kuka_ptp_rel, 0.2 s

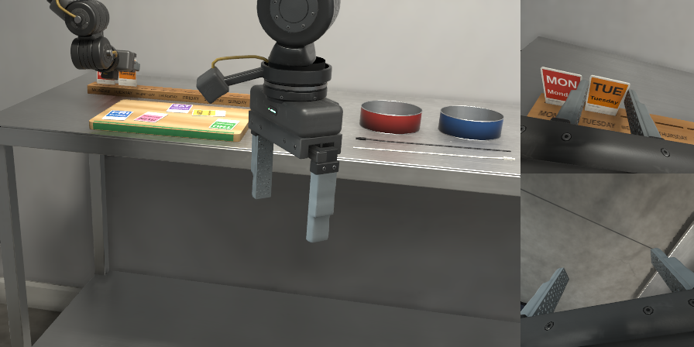R joints -44 130 22 113 -53 15 141, 448 -452 134, 0 0 -100, 0 100 0, 110. L joints 91 57 -130 94 -45 -74 -5, 581 632 76, 58 76 -30, 80 -61 0, 49. Torso joints 749. Base. Camera 124 -1000 400, 44 83 -34, 89 -45 4

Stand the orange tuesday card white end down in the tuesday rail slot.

R: PTP_REL {A1 0.00, A2 -0.04, A3 -0.02, A4 -0.03, A5 0.01, A6 0.01, A7 -0.06}
L: PTP_REL {A1 0.19, A2 0.00, A3 -0.13, A4 -0.39, A5 0.34, A6 1.80, A7 -0.45}
L: GRIP(36.7)
